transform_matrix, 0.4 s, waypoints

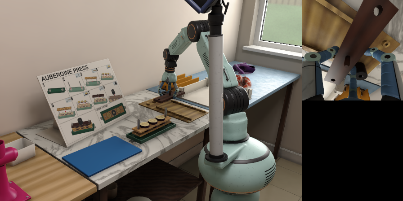R 491 -237 73, 1 -1 -100, 100 1 1, 65, tips 0 -46 146, 32 20 146, -32 21 145. Base. Camera -595 1218 721, 60 -72 -36, -75 -65 5
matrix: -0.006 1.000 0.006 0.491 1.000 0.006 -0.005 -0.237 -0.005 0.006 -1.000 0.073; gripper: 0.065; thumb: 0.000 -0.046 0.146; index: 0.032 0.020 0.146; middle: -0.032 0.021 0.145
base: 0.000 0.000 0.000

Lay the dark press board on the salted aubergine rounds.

matrix: -0.006 1.000 0.003 0.468 1.000 0.006 -0.004 -0.181 -0.004 0.003 -1.000 0.138; gripper: 0.049; thumb: 0.000 -0.031 0.143; index: 0.030 0.011 0.144; middle: -0.030 0.011 0.144
